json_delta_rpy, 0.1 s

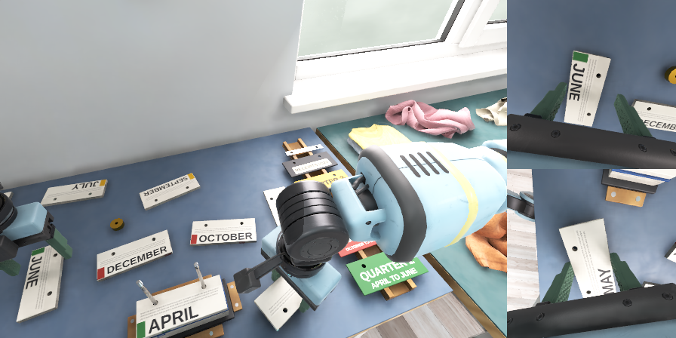R 383 -65 791, 0 0 -100, 76 65 0, 56. L 433 397 800, -1 0 -100, 38 -93 -1, 75. Base. Head 0 44. Camera 220 0 1240, 72 0 -69, 0 -100 0

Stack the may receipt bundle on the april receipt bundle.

{"right": {"position": {"x": -1.3, "y": 8.4, "z": 19.7}, "rotation": {"roll": 0.0, "pitch": 0.0, "yaw": 7.7}, "grip": 0.45}}
